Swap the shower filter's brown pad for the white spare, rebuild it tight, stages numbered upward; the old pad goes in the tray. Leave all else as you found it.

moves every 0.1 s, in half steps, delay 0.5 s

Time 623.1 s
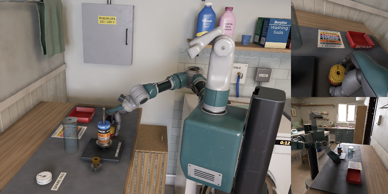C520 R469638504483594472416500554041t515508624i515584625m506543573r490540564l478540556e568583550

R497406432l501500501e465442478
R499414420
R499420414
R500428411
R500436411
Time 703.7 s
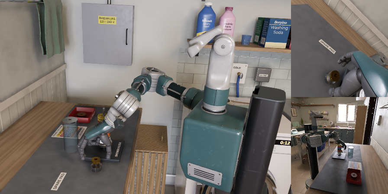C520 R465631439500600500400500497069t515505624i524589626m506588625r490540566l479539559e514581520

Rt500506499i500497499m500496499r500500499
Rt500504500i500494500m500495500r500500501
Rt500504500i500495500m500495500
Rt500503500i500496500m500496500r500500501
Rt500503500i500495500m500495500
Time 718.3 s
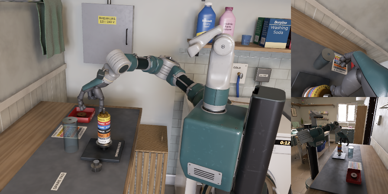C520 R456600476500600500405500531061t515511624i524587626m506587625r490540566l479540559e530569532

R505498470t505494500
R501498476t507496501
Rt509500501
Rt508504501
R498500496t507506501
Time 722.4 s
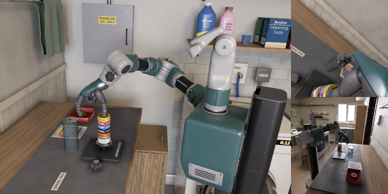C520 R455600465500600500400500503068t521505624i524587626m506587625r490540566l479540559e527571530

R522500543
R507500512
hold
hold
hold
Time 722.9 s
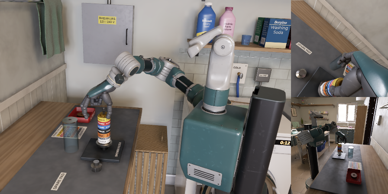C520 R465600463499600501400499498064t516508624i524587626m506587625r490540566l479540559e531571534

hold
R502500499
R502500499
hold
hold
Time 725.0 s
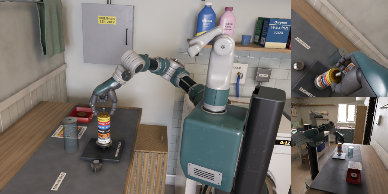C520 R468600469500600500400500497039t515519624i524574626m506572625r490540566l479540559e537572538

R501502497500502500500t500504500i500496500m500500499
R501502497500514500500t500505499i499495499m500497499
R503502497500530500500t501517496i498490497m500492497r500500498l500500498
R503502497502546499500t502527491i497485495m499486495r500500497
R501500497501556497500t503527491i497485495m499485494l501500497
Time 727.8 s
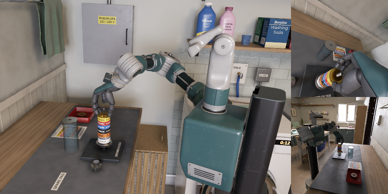C520 R468600468500600499413500550042t514518624i525575626m505576626r490540560l478541554e529564529

R500496496l500500502
R500484496
R498470496
R490452498500494500500l501499501
R476442499501486502500
R449456502501478502500
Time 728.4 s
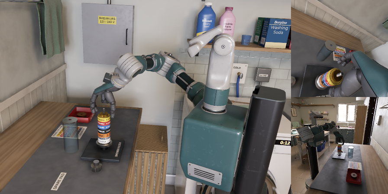C520 R468600468500600499413500550071t515504624i524590626m506590625r490540565l478540558e529564529

R425484503500474500500
R408518504502470499500
R406538504503466501500
R413550504501468502500
R421550503501474502500
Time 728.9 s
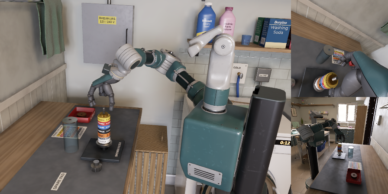C520 R464590468499600499410500544071t515504624i524590626m506590626r490540566l479539560e528561527

R442540501501482502500e478528490
R464528498
R486514497499496503500
hold
hold
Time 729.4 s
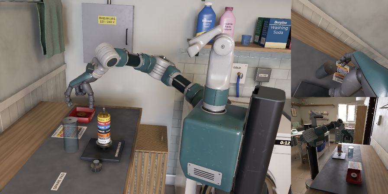C520 R444595470501600500402501520071t515504624i524590626m506590626r490540566l479539560e522568525

R501498497
hold
hold
R500498496
hold
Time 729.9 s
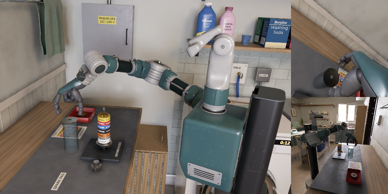C520 R434601470500600500401500512071t515504624i524590626m506590626r490540566l479539560e518573524

hold
R500500496
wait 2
R503510497
R502520495
R502536495
R502544495
R501540497
R501526497
R501514497
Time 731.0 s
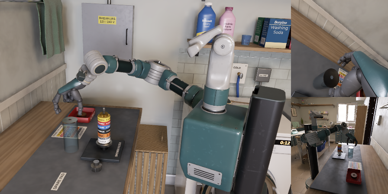C520 R434602470500600500401500512071t515504624i524590626m506590626r490540566l479539560e518573524

hold
hold
hold
Rt500506501i500496500m500495500
hold
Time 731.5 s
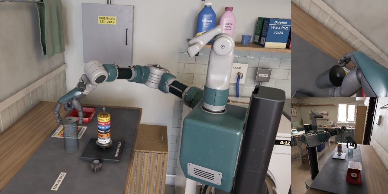C520 R434611470500600500401500512071t515504624i524590626m506590626r490540566l479539560e518578525

Rt500505500m500495500
Rt500503500i500496500m500495500
Ri500496500m500495500
Rt500503500i500496500m500495500
Ri500496500m500495500
Rt500499500i500495500m500494500
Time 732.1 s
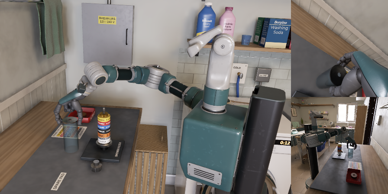C520 R434612470500600500401500512062t515509625i524586626m506585626r490540566l479539560e518578525

Ri500495500m500500499
Ri500495500
Ri500494500
Rt500507499i500496499m500495499
Rt501522497i499491498m500488498r500500498l500500498
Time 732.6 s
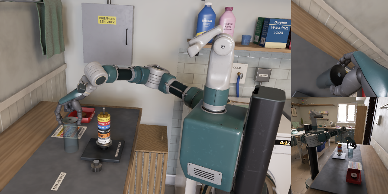C520 R434612470500600500401500512055t516511625i524581626m506580626r490540566l479539560e518578525

Rt502535493i498485497m500483496r500500497l500500497
R501490497t503537492i498483496m500483495l501500497
R501478497t503538491i498480496m500481495r500500497l501501497
R503454497t503537491r500500497
R506428498502502499500l500500498e502458488
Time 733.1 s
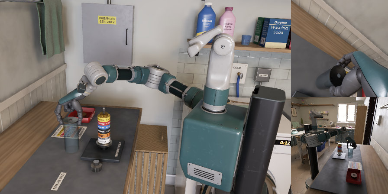C520 R434612470500600500401500512053t515509624i524577626m506578625r490540566l479539560e518578525

R512406497r500500497l500500498e505446485
R520394496e507448486
R528394495500502500500r500501497l500501498e512448488
R535398496
R546402496500502500500
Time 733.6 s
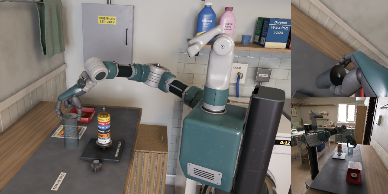C520 R435605470500600500401500512050t515511624i524576625m506576625r490540561l479540555e518576524

R554404495500502500500r499501498l500501498
R563410495500504500500
R571418494
R578434494r500502499
R580454495502502499500e540472514
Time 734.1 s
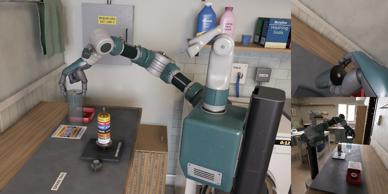C520 R443577469500600500401500514050t515511624i524576626m506576625r491541558l479540552e522560521

R569484495e536486520
R548516495
R524536494499500498500
R509540496
R503534497
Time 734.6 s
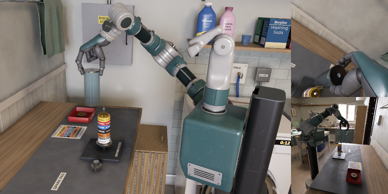C520 R459559469500600500401500516050t515511624i524576626m506576625r490542556l478541551e528552522

R501528497
R500520496t504538491
hold
hold
hold
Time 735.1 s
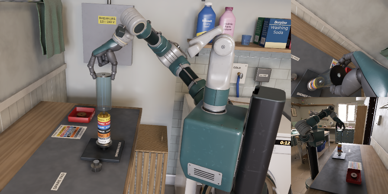C520 R468565468500600500401500516050t515511624i524576626m506576625r490543556l478541551e534553526

hold
R502502499
R501506502
R501508502
R499508498
R500508496
R500508496
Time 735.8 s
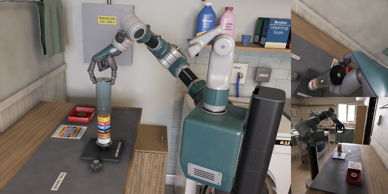C520 R468568468500600500401500517050t516511625i524576626m506576625r490543556l478541551e533555528

R501508497
R502508499
R501508497
R501508497
hold
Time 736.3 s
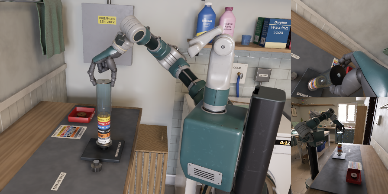C520 R468570469500600500401500516050t516511625i524576626m506576625r490543556l478541551e534556529

hold
hold
R502512495
R502528495
R500548496
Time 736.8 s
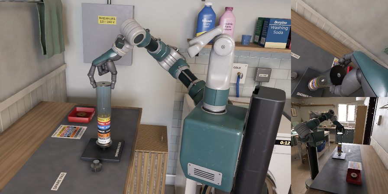C520 R468573469500600500401500516050t516511625i524576626m506576625r490543556l478541551e534557529

R500562496e504526516
R502568495
R503566497
R502554495
R500540496
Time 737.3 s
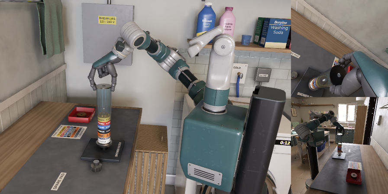C520 R468577469500600500401500517050t516511625i524576626m506576625r490543556l478541551e533560531

R500518496
R501506497
hold
hold
hold
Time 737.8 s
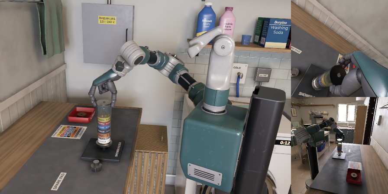C520 R468592469500600500401500516050t516511625i524576626m506576625r490543556l478541551e534566534

R501500497
R501504497
R501508497
R501510497
R501510497
R501510497
R501514497
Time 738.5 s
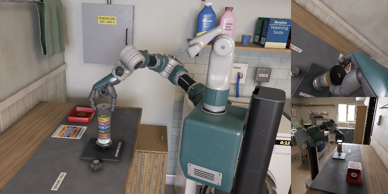C520 R468595469500600500401500516050t516511625i524576626m506576625r490543556l478541551e533568534

R501518497
R501522497
R501524497
R501524497
R501522497
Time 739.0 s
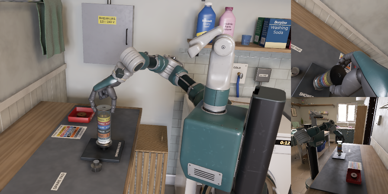C520 R468596469500600500401500517050t516511625i524576625m506576625r490543556l478541551e534569535

R503522497
R503522497
hold
hold
hold
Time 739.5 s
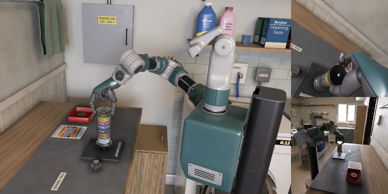C520 R467599469499600500401499517050t516511625i524576625m506576625r490543556l478541551e533570535

R501498497500500500500m499481494
hold
hold
R501500497
R501498497
